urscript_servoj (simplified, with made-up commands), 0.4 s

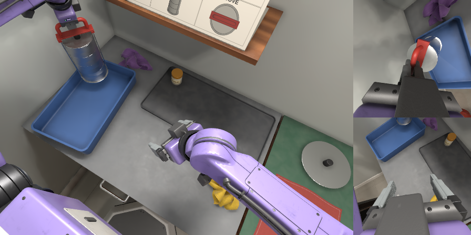R joints 127 40 74 124 -52 -52 21, 395 36 265, 17 59 -79, 96 -28 0, 94. L joints 151 62 40 88 -54 -114 20, 528 514 317, 19 39 -90, -46 -78 -43, 11. Torso joints 688. Base. Camera 219 -79 798, 40 22 -89, 55 -84 4
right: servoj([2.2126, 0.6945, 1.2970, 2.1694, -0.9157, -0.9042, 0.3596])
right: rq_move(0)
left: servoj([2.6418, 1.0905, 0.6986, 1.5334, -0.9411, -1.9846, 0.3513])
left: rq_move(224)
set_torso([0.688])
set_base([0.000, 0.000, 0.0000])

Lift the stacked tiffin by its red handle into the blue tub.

right: servoj([2.2140, 0.6995, 1.2964, 2.1752, -0.9181, -0.9029, 0.3607])
left: servoj([2.6126, 1.1336, 0.6882, 1.5878, -1.0061, -1.9348, 0.3636])
left: rq_move(254)
set_base([0.000, 0.000, 0.0001])
